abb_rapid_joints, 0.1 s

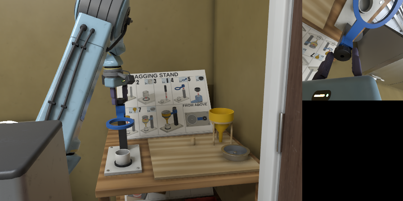R joints 55 27 54 94 -47 84 -71, 523 -139 1058, 1 1 -100, -77 64 0, 48. Torso joints 459. Base. Camera -346 -194 1258, 97 -8 -23, -9 -99 -5
MoveAbsJ [54.7,27.1,54.3,93.8,-47.0,84.0,-70.6], vmax, fine, tool0;
g_MoveTo 48.2;
Set_torso [458.9];
Set_base [0.0,0.0,0.0];

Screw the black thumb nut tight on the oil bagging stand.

MoveAbsJ [58.8,28.9,59.7,94.0,-50.5,85.5,-95.5], vmax, fine, tool0;
